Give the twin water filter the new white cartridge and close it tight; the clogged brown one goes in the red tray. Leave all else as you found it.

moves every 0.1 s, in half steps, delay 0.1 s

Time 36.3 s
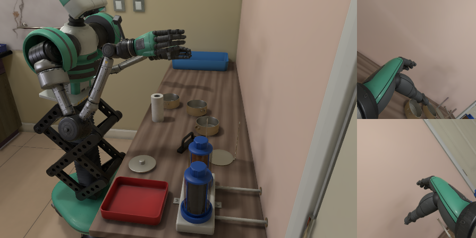C529 R496553490592504539537459416096t515488623i521606624m504606625r487607622l472604602e402636479 L501605615539504408410525463096t515512623i521394624m504394625r487393622l472396602e382640645

hold
B501497501
B503490502
B505480505
B508469507
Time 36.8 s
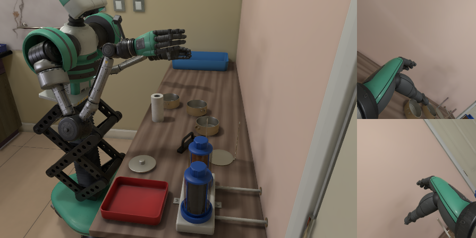C529 R497553489592504539537459417096t515488623i521606624m504606625r487607622l472604602e402636478 L501605613540503408411524462096t515512623i521394624m504394625r487393622l472396602e381640644

R498502489 B510460510
B513452511
B514446513
B516441514
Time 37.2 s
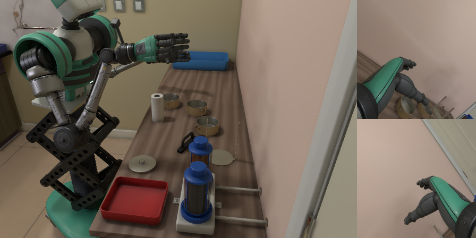C529 R499553473591504542540459418096t515488623i521606624m504606625r487607622l472604602e404636461 L499605597542504409412525460096t515512623i521394624m504394625r487393622l472396602e379640627

B517438516
B518436516
B517435516
B517436515
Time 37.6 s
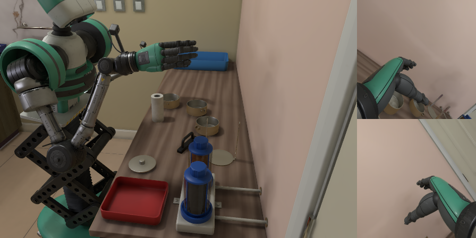C529 R503553450589504546543459420096t515488623i521606624m504606625r487607622l472604602e409636435 L498605574547504412414525456096t515512623i521394624m504394625r487393622l472396602e377640599

B516440514
B515444513
B513450512
B511458511
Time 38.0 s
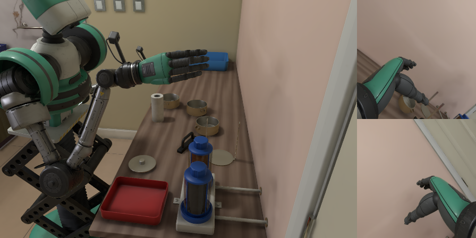C529 R508553430587504549546459421096t515488623i521606624m504606625r487607622l472604602e415636409 L498605554550504413416525452096t515512623i521394624m504394625r487393622l472396602e375640571

B509466509
B507475506
B504485503
hold
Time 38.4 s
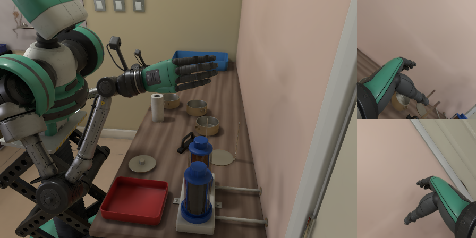C529 R511553417585504552549459423096t515488623i521606624m504606625r487607622l472604602e419636394 L498604541552504415417525450096t515512623i521394624m504394625r487393622l472396602e375640555

hold
B500500500
hold
Ri501500500r500487501l500497502
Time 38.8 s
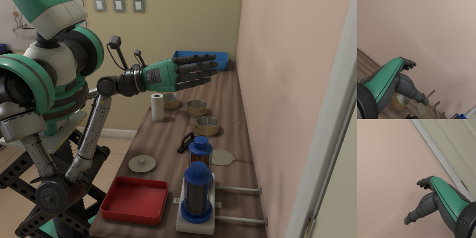C529 R511553418585504552549459423096t515488623i521606624m504606625r487607622l472604602e420636392 L498605542552503415417524450096t515512623i521394624m504394625r487393622l472396602e375640554

Ri502500500m501500500r500460494l502476507
Ri502500500m502500500r502440468l506444494
Rm502500500r503450451l507440465
Rr503477455l504464454
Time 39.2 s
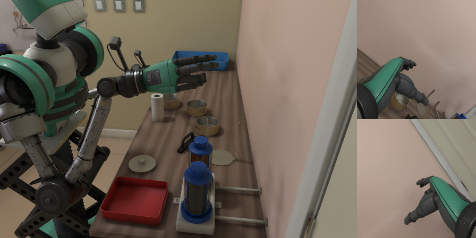C529 R511553417585504552549459423096t515488623i523605624m505606625r488551602l476560604e420636392 L498605541552504415417525450096t515512623i521394624m504394625r487393622l472396602e375640554

Rl501492468
Rl500501486
Rr500500497l501501494
Rr500500498
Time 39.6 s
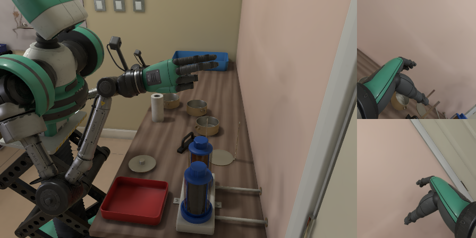C529 R511553417585504552549459423096t515488623i523606624m506606625r490540568l478539562e420636392 L498605541552504415417525450096t515512623i521394624m504394625r487393622l472396602e375640554

Li501500500r500513502l500503502
Li502500500m501500500r501546492l502524507
Li502500500m502500500r502561468l506556494
Lr502548450l507560465
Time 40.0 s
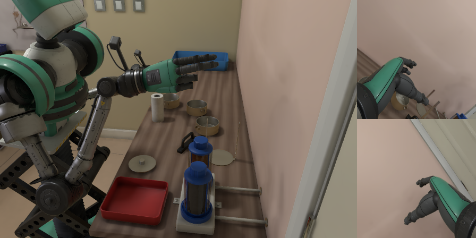C529 R511553417585504552549459423096t515488623i523606624m506606625r490540566l479539559e420636392 L498605541552504415417525450096t515512623i523395624m505394625r488427619l473412609e375640554

Lr501520455l504537454
Lr501503476l501509465
Ll500499486
Rt500501500i500497501m500499500
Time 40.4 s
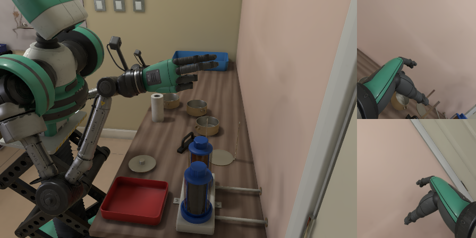C529 R511553417585504552549459423096t515488623i523606624m506606625r490540566l479539559e420636392 L498605541552504415417525450096t515512623i523394624m506394625r490460568l478462562e375640554

R506502502500500503500t500506501i500490501m500493500 L508494493503502502500r500500499
R515504504501502508500t500512501i500486501m500488500 L516486485508506503500l501499499
R527506508502504517500t500514501i501488500m500488500 L528478473512512507500
R537510511502506524500t500511500i501496500m500489500 L537472465518516509500
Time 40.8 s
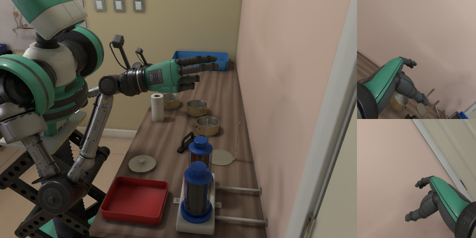C529 R514554417586507551550462422083t515497624i523593626m506597625r490540566l479539559e421636393 L500603538550508413415525454096t515512623i523394624m506394625r490460566l479461560e377639557

R540512510503506530500t500502500i500497500m500495500 L541466456522520511500
R538512509505508534500t500501500i499500500m501500500 L541464449525520514500
R535510504506512535500t500508500i500495500m500497500r500500499l500500499 L537462441527518518500
R532510501506514535500t500501500i500501500m500499500r499500500l500499500e556454515 L535462434528514519500
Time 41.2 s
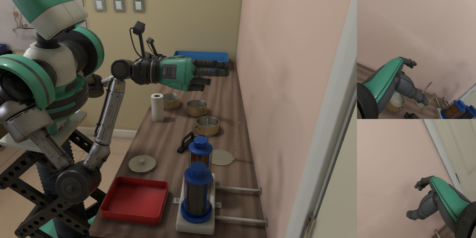C529 R522557419585526547552476418072t515503624i523590626m506591625r490540566l479539559e433629396 L509596528535527410407523471096t515512623i523394624m506394625r490460566l479461560e394633575

R532512501507516533500t500509500i500496500m500494500r500500499l500500499e552454514 L529466429531510519500
R532514501507518530500t500498500i500501500m500499500r500500501l500500501e546452509 L521472428533508520500
R530516500507518530500e540448500 L513480432533504520500
R528516499509518532500m500502500e536446502 L507486438531500519500e589422515
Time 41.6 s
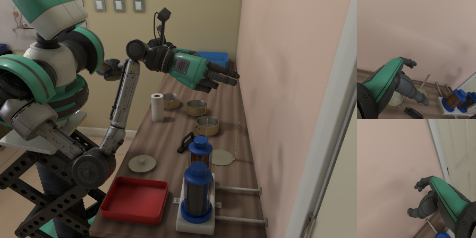C529 R529561419581544538546493411064t515508625i523587626m506587625r490540566l479539559e444619399 L514590513522551417403514482096t515512623i523394624m506394625r490460566l479461560e416617589

R524518501509518532500e534448505 L497494445532498517500e583446493
R521520506506518532500e530448503 L490498450532494517500
R518522506506518532500r500500499e526448502 L484506458532492517500
R516522505505518529500e524452508 L479510462534490515500
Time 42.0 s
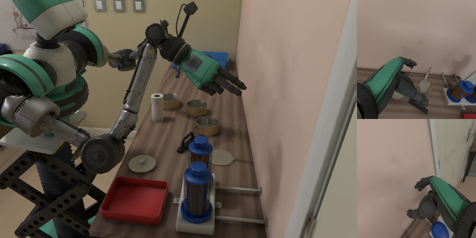C529 R533566420575558532535506406068t515506624i524588626m506588625r490540567l479539560e451608400 L514590503517569430402505482096t515512623i523394624m506394625r490460566l479461560e434604588

R513520512504516528500e519426469 L468512466532490514500
R509524514504516528500e506380419 L459516469532490514500
R503528500504520531500e494362418 L449518474532488511500
R498530493506522532500e493380457 L440518477530488507500
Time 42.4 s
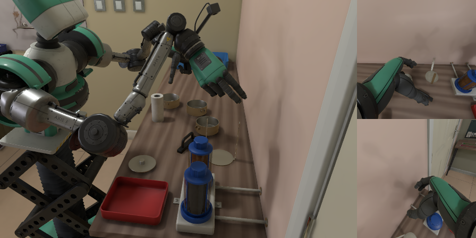C529 R536572422563575523517515403068t515506624i524588626m506588625r490540566l479539560e455591392 L506594496512587452404499473096t515512623i523394624m506394625r490460566l479461560e448601580

R494530498504522531500e497402490 L448520486524492505500e530480477
R493526502503522530500e500414507 L468518493516496505500e519476492
R492526501503524530500e500424517 L483514500510498503500e509484494
R487524500502524527500e501432526
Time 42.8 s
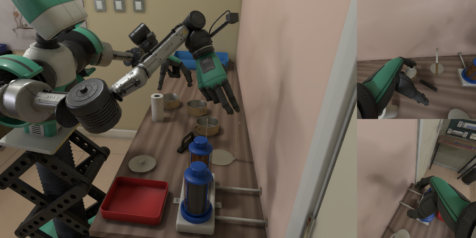C529 R535579421548587515496519402068t515506624i524588626m506588625r490540566l479539560e454568388 L497599494512594467405500468096t515512623i523394624m506394625r490460566l479461560e455597574

R484522498502524527500e499438532 Le501504498
R482522497501526526500e499446537 Le498504499
R481518498500528523500e500450543
R478520499500528523500e499456544
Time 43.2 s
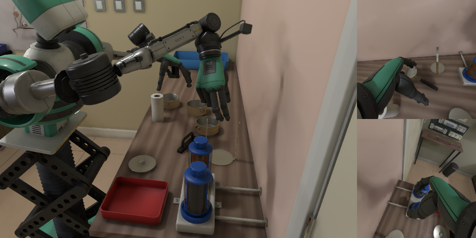C529 R531584421532594508473517405068t515506624i524588626m506588625r490540566l479539560e454554394 L497599494512594468405501468096t515512623i523394624m506394625r490460566l479461560e456597574

R477520500500528523500e503464550
R477518500500530523500e502470557
R471526505500530523500e502476554 Le502496501
R463534512500528523500e502486547
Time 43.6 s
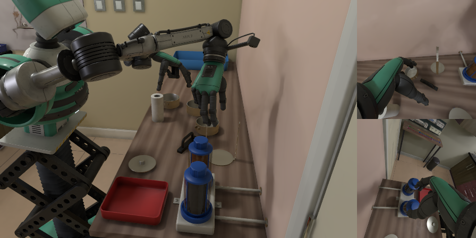C529 R525589420517598502450511414068t515506624i524589626m506588625r490540566l479539560e454546405 L496599494511594468405500468096t515512623i523394624m506394625r490460566l479461560e456597574

R466546512500524520500e505496536
R477560510500522517500e515520534
R488556506500516513500e517526528
R496544502500510510500e514528518
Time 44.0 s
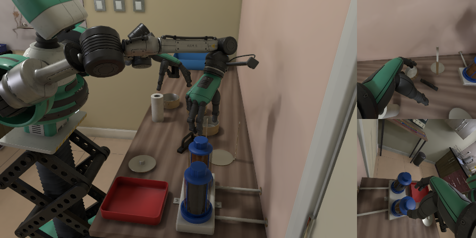C529 R519600423503600500434502425068t515506624i524588626m506588625r490540566l479539560e455546414 L496599494512594468405501468096t515512623i523394624m506394625r490460566l479461560e456596574

R500522500501504506500e507516508
hold
hold
hold
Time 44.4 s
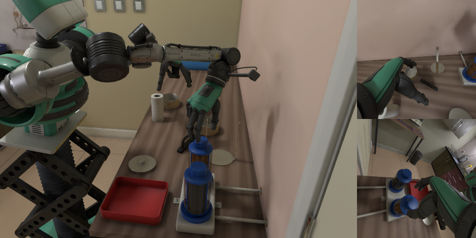C529 R519605423500600500432500427068t515506624i524588626m506588625r490540566l479539560e457550416 L497599494511594468405500468096t515512623i523394624m506394625r490460566l479461560e455596574

R499502502m500499500
R496510509t500505500i500496500m500495500
R492520514
R491530516i500496500m500495500
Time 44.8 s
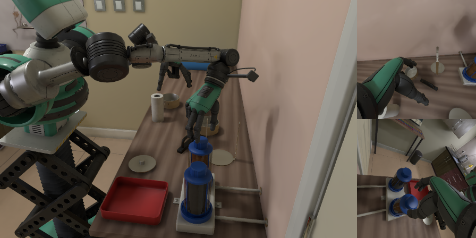C529 R518606424500600500432500426063t515508625i524586626m506585625r490540566l479539560e457550416 L497599494511594468405500468096t515512623i523394624m506394625r490460566l479461560e455596574

R493538512t500504500i500496500m500495500
R496534505t500504500i500496500m500495500
R499526502t500504500i500495500m500495500
R500514500500496500500t500504500i500495500m500495500
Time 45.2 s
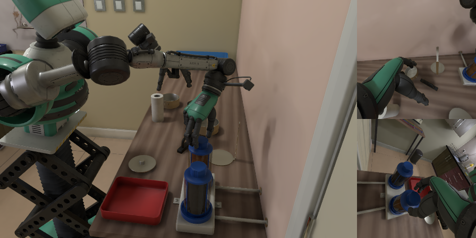C529 R517614426500600500432500426053t515513624i524581626m506579625r490540566l479539560e458552415 L497599494511594468405500468096t515512623i523394624m506394625r490460566l479461560e455596574

R500504500500492500500t500504500i500495500m500495500e498504489
R500498500500492500500t500504500i500495500m500495500
R500498500500492500500t500504500i500495500m500495500
R500498500500490500500t500504500i500494500m500500499
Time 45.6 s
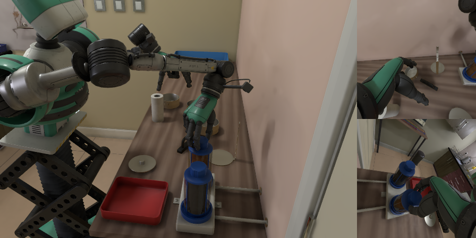C529 R517615426500600500436500423042t515517625i524575626m506574626r490540566l479539560e458553414 L496599494511594468405500468096t515512623i523394624m506394625r490460566l479461560e456597574

R499500502500490500500t500504500i500494500m500500499
R500498500500490500500t500504500i500499500
R502498501500490500500t500507499i500495499m500497500
R502500501500492500500t501523494i499486497m500489497r500501498l500500498
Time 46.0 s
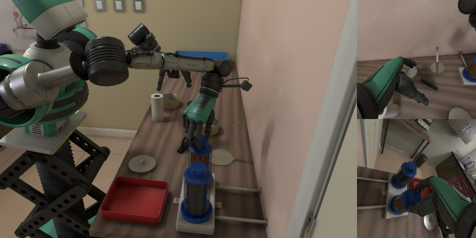C529 R517615426500600500442500419038t516521625i524573626m506574625r490540566l479539560e457551413 L496599494511594468405500468096t515512623i523394624m506394625r490460566l479461560e456596574

R500500500500492500500t503538485i498478493m499481493r500500497l501500497
R500498500500490500500t504541482i497475492m499479492r500500497
R500498500500484500500t504542482i497474492m499478492r500500497l501501497
R500498500500452500500t503542482m500479492r500500497
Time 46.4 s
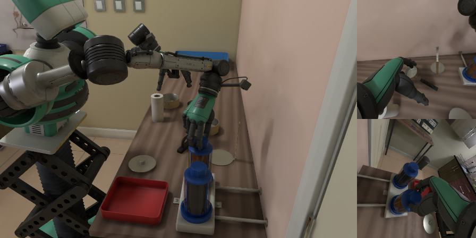C529 R517615426500600500448499415033t517524624i524572626m505572625r490540563l479539557e457550412 L497599494511594468405500468096t515512623i523394624m506394625r490460566l479461560e456597574

R500498500500418500500i497474491r500500497l500500498e478470446
R503498500500400500500t499541482r500500497l500500498e472478424
R506498499502396501500t496541481l500500498
R504498501500396500500t496542481r500501497l500501498
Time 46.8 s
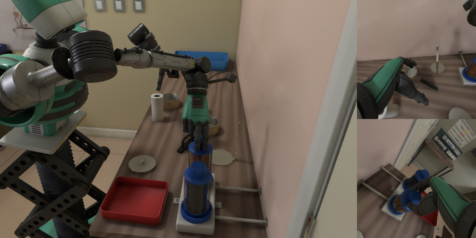C529 R516615426500600500504500400033t520523624i524571626m505571625r490540559l479540554e453545402 L496599494511594468405500468096t515512623i523394624m506394625r490460566l479461560e455596574

R502498501500396500500
R499498502500398500500e451486423
R500498500500398500500t505543481i497477492r499501499l500501499
R498498499500398500500
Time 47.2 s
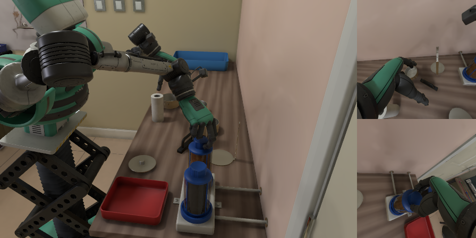C529 R517615426500600500573500432033t512522624i524569625m506572625r490541557l479541552e444542386 L497599494511594468405500468096t515512623i523394624m506394625r490460566l479461560e456596574

R498498499500400500500e448524423
R500500497500400500500t507543481r500502499l500500499
R500500497500402500500e459534444
R501500498500408500500
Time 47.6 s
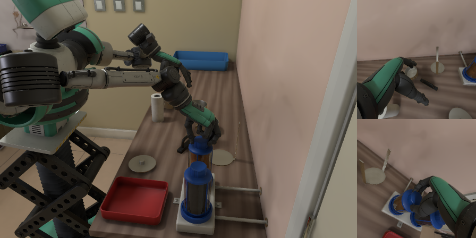C529 R516615426500600499600500501033t513522624i525569625m506571625r490543556l478542551e433547370 L496599494511594468405500468096t515512623i523394624m506394625r490460566l479461560e456596574

R502500497502416501500
R504500498502418501500e501564476
R504500498502416501500t507544481e515584484 Le500500500
R504502498502412501500
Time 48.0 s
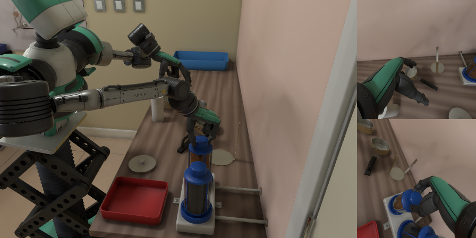C529 R516614426500600499584501555033t514522624i525569625m506571625r490543556l478542551e430556362 L496599494512594468405501468096t515512623i523394624m506394625r490460566l479461560e455596574

R504502498502406501500
R503502500500402503500
R503504500500400503500
R502504501502398504500
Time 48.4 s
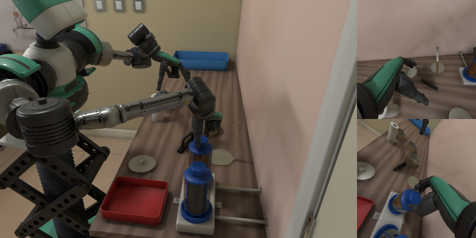C529 R517614426501600499520501598033t518522624i525570625m506570625r490543556l478542551e438568366 L496599494512594468405501468096t515512623i523394624m506394625r490460566l479461560e455596574

R502504501502396504500
R502504501500410503500t501544481i495476492m500482493e562502590
R500504503500448503500
hold
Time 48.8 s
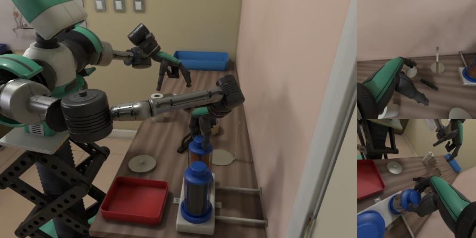C529 R517614426501600500454500589033t519522624i524571625m506570625r490543556l478542551e452571383 L496599494512594468405501468096t515512623i523394624m506394625r490460566l479461560e456596574

Rt499543481
hold
R502500501500500500500
hold
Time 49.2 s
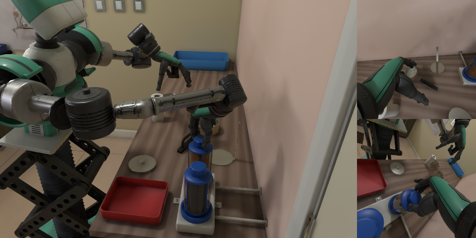C529 R517614426501600500451500587033t518522624i523571625m506570625r490543556l478542551e453571385 L496599494512594468405501468096t515512623i523394624m506394625r490460566l479461560e456596574

hold
hold
R502502501500504503500t498534488i498481495m500485495
R502502501499508504500t499512498i499493499m500495499
R500502503499510504500t500499500i500501500m500501500
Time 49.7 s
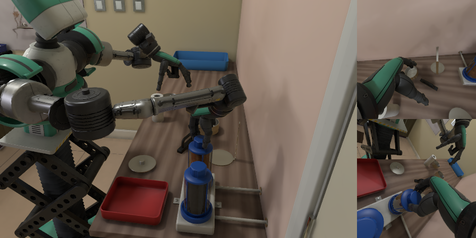C529 R517614426502600500452500588033t518522624i523571626m506571625r490543556l478542551e453571384 L496599494512594468405501468096t515512623i523394624m506394625r490460566l479461560e456596574

R500502503500516503500t501499500
R502500501500550500500t501499500i500502500m500501500
R502500501500586500500t500499500i499502500m500502500e442494421
R498498499502602501500t499495499i499505500m500506500r500499501l500499501
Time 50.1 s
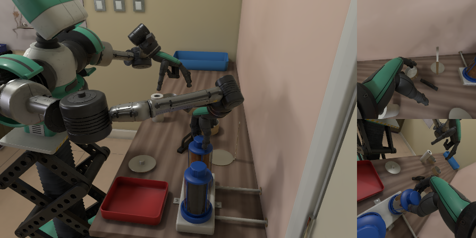C529 R517614426501600499469501595038t518519625i524573626m506572625r490543556l478542551e450571379 L497599494511594468405500468096t515512623i523394624m506394625r490460566l479461560e456596574

R497496500503604500500t498491499i500510499m500509500r500499502
R499498502501602498500t498494500i500507500m500506500r500498506l501498505e435474443
R500498503501598498500t498498500i501502500m500502500r500499504l501499504
R498498503503592500500i500498500r500499506l501498504
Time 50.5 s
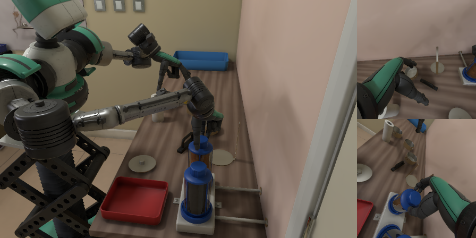C529 R517614426500600499544501590054t517512624i523582625m506580625r490542558l478540553e436567364 L496599493511594468405500468096t515512623i523394624m506394625r490460566l479461560e455596574

R498498503503588500500t499502500r500499505l501500504
R499498502501588498500i500499500e489462502
R502498501500590500500l500500502
R502498501500592500500r500500501l500500501
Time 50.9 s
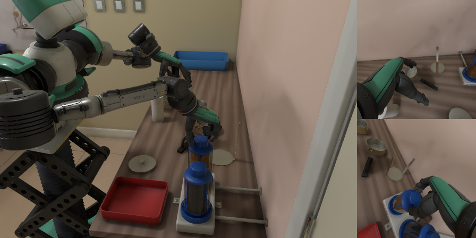C529 R516614426500600500591500542052t515513624i523580625m506580625r490540565l479539558e430560361 L496599494511594468405500468096t515512623i523394624m506394625r490460566l479461560e455596574

R502500501500598500500e534468538
R502500501500604500500
R502498501500606500500e557472568
R502498501499606502500
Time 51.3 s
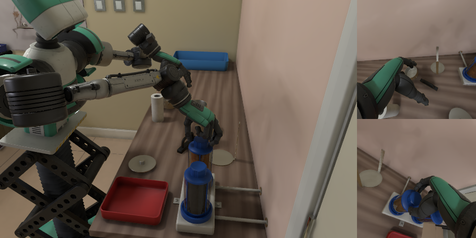C529 R517614426500600501596500472051t515514624i524580625m506580625r490540566l479539559e437554369 L496599494511594468405500468096t515512623i523394624m506394625r490460566l479461560e456597574

R500498500499606502500e560486586
R500502500499606502500
R500502500499606502500
R497504500499606502500e542504587
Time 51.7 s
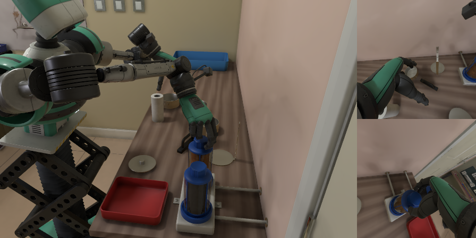C529 R517613426501600501548500412051t515514624i524580625m506580625r490540566l479539559e448551385 L496599494512594468405501468096t515512623i523394624m506394625r490460566l479461560e455596574

R497502500500606503500e533492593
R499498502500606500500e529506585
R499500502500604500500
R497502500500594500500e520528563 Le499498502
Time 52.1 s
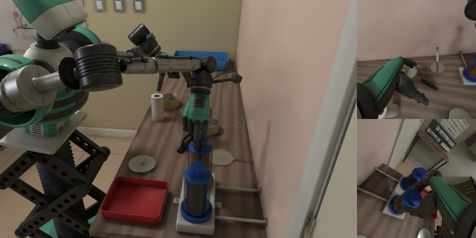C529 R517614426501600500470500405051t515514624i524580625m506580625r490540566l479539559e456552403 L497599494511594468405500468096t515512623i523394624m506394625r490460566l479461560e456597574

R498502499500556500500
R501496498500518500500
R498500499
hold
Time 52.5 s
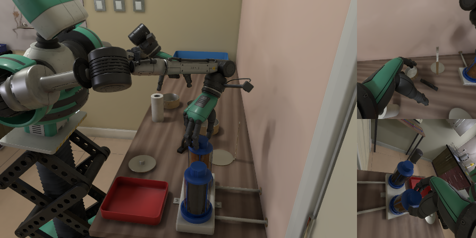C529 R517614426500600500432500427051t515514624i524580625m506580625r490540566l479539559e459556412 L497599494511594468405500468096t515512623i523394624m506394625r490460566l479461560e456596574

Rt500503500i500497500m500497500
R500500500500496500500t500505500i500495500m500495500
R500500500500492500500i500495500
R500498500500490500500t500504500i500495500m500495500
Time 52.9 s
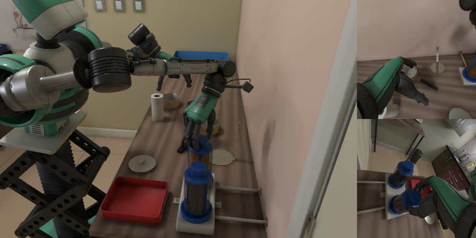C529 R517614426500600500433500426046t515516624i524577626m506577625r490540566l479539559e459556412 L497599494511594468405500468096t515512623i523394624m506394625r490460566l479461560e455596574

R500498500500490500500t500504500i500495500m500495500
R500498500500490500500i500495500m500495500
R500500500500482500500t499503500i500500499m500501500
R502500501500448500500t500504499i500497499m500498499e486466482
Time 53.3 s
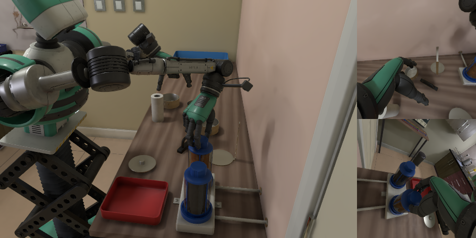C529 R517614426500600500438500421038t516520624i524573626m506573626r490540566l479539559e458555411 L496599494511594468405500468096t515512623i523394624m506394625r490460566l479461560e455596574

R502498501500414500500t500513498i499492499m500493498r500500497l500500498
R500498500500398500500t501520495i499487497m500488496l501500497
R500498500500396500500t502521495i499487497m500488496r500500497
R500498500500396500500t502522494i499487497m500488496r500500497l501501497e458462433
